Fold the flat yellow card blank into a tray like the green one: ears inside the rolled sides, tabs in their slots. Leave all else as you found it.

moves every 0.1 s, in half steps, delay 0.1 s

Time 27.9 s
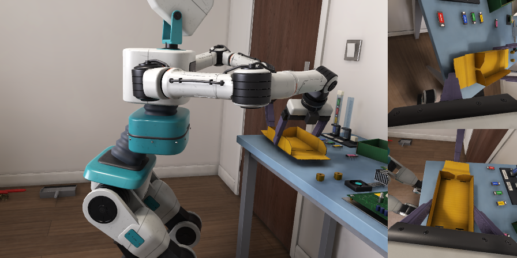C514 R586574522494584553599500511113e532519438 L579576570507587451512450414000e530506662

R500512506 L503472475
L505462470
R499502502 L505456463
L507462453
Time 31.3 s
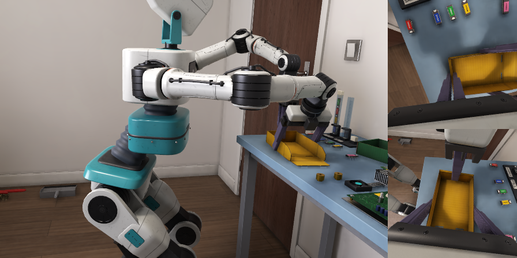C514 R586577523494584554599500512113e532519439 L582575547500600501513501401007e551490613

L501524498499498502506
L501514498
R499500502502500501513 L501504498
hold
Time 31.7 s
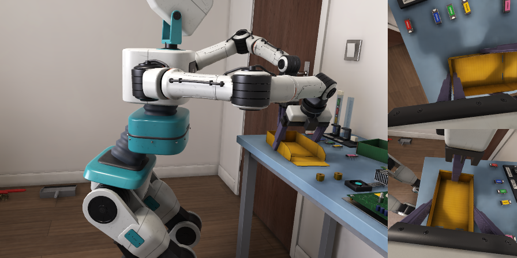C514 R586577523494584554599500512113e532519438 L582576547500600501513501401006e551490612

L501502498
hold
R501500498500500500500
R504498482496500500500
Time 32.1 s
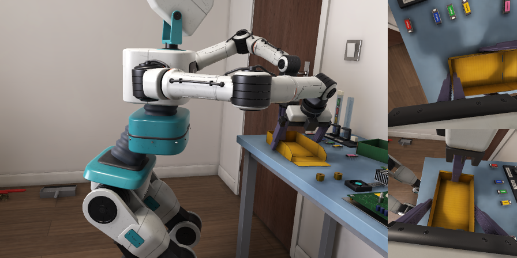C514 R586577523494584554599500512126e532519438 L582576547500600500514500401006e551490613

R507496464490500498500
R507496447486498497500
R507496434484498498500
R511494430481498499500
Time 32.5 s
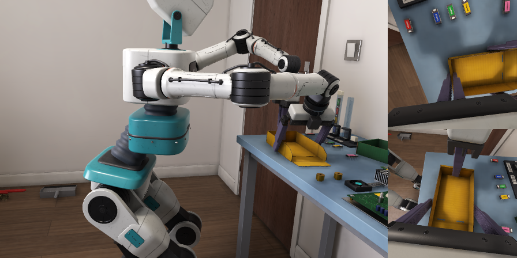C514 R587576514494588547599500513126e531516436 L582576547500600500514500401006e551490613

R511494431482498497500
R508494443484498498500
R506496455487500500500
R502498477494500500500
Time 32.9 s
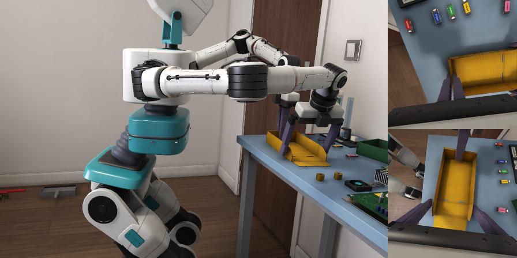C514 R589575500495593536599500514126e529513435 L582576547500600500514500401006e551490613

R501500492
hold
hold
R504506501 L500502500500500500490
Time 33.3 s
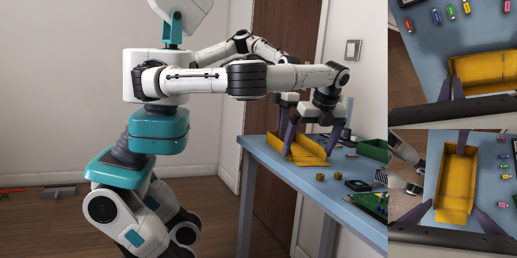C514 R589574498495594534599500514126e529513435 L582576547500600500514500401006e551490613

R506510502498500499460
R504508501498500499460
R502504501500500500460
R500502500
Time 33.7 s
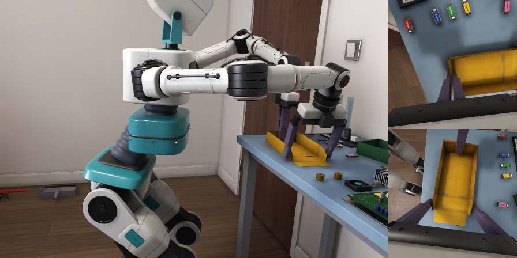C514 R590576498495594534599500514123e530514436 L582576547500600500514500401006e551490613

R499500502500500500460
R500500500500500500490
R500500500500500500490
R500500500500500500490
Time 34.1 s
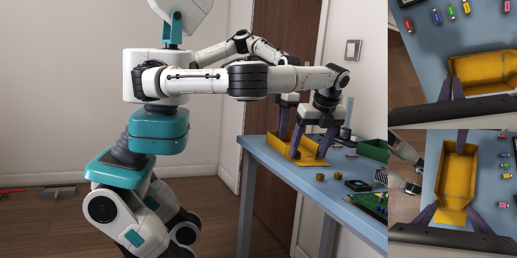C514 R590576498495594534599500514083e530514436 L582576547500600500514500401006e551490613

R500500500500500500490
R500500500500500500481
hold
hold
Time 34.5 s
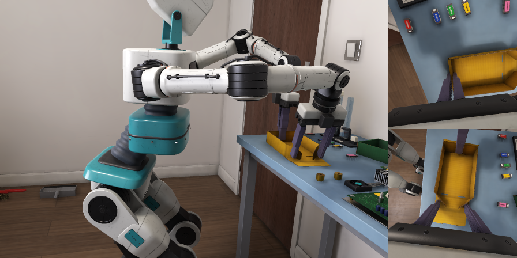C514 R590576498495594534599500514073e530514436 L582576547500600500514500401006e551490613

hold
hold
R500500504
R497500525
R493500548
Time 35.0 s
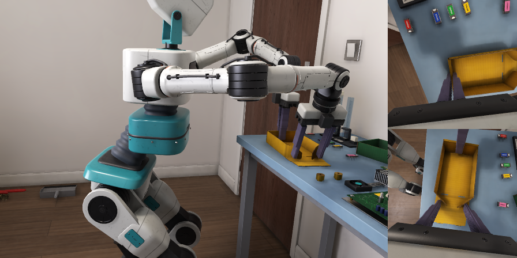C514 R590576499495594533599500513072e530514436 L582576547500600500514500401006e551490613

R490500560e515492523
R490500560502500501508e516490525
R493500547
R498500523
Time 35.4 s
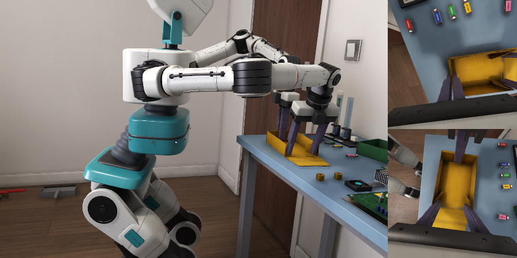C514 R588576511495594534599500514072e533512441 L582576547500600501514501401006e551490613

R499500508
R501500498
R506494462
R513486419501494496490
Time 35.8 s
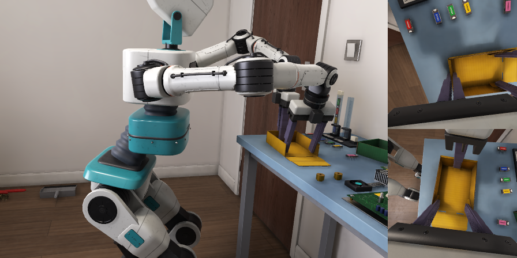C514 R588576512495594534599500514078e533512440 L582576547500600500514500401006e551490613

R517468391504468484490
R516454395510438474460
R515464403513420464460
R513486413513408458460e479540471
